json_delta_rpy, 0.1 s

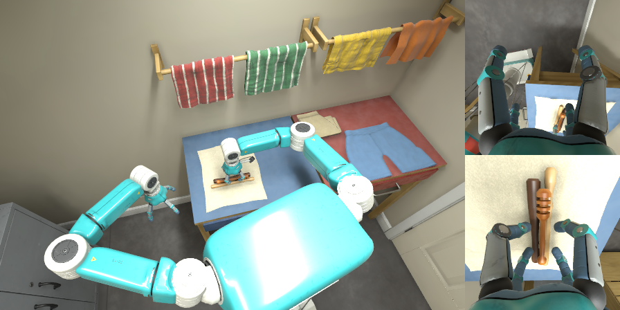R 430 -28 856, -1 -1 -100, -52 85 0, 51, tips 0 -32 123, 33 0 123, 0 32 123, -32 0 123. L 405 300 939, -1 0 -100, 82 57 -1, 126, tips 0 73 123, 73 0 123, 0 -73 123, -73 0 123. Base. Camera -92 181 1868, 52 -21 -83, -44 -90 -5

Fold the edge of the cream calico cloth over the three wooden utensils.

{"right": {"position": {"x": -7.1, "y": -5.8, "z": 5.5}, "rotation": {"roll": 0.0, "pitch": 0.0, "yaw": 2.9}}}
